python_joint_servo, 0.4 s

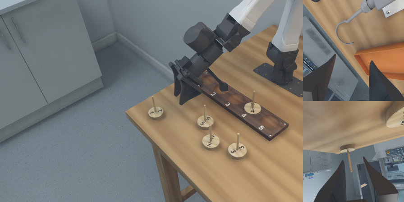R joints -19 -10 142 -6 88 -1, 406 -416 61, 77 -23 -60, 29 96 1, 42. L joints -11 -25 127 45 81 36, 325 301 132, 55 -4 -83, -58 70 -42, 75. Camera 802 170 724, -33 -66 -68, -81 56 -15
right.servo_j([-0.340, -0.167, 2.485, -0.103, 1.531, -0.016])
right.gripper.move(0.042)
left.servo_j([-0.200, -0.434, 2.215, 0.793, 1.420, 0.632])
left.gripper.move(0.075)

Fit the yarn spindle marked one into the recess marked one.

right.servo_j([-0.372, -0.077, 2.393, -0.120, 1.539, -0.010])
right.gripper.move(0.041)
